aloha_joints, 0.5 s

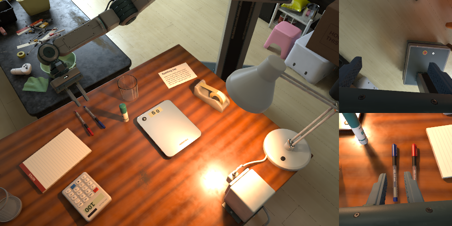R joints 39 51 39 84 -89 -89, 627 -664 829, 46 58 -67, 79 -62 0, 28. L joints -14 145 121 136 -52 21, 450 377 1080, 0 0 -100, 0 -100 0, 110. Torso joints 674. Camera 1207 -254 1641, -57 -6 -82, -12 99 0
[-0.238, 2.538, 2.107, 2.370, -0.912, 0.375, 1.00, 0.684, 0.882, 0.672, 1.472, -1.561, -1.553, 0.25, 0.674]

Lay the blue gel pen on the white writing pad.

[-0.239, 2.540, 2.107, 2.371, -0.911, 0.375, 1.00, 0.671, 0.897, 0.668, 1.488, -1.557, -1.558, 0.25, 0.674]
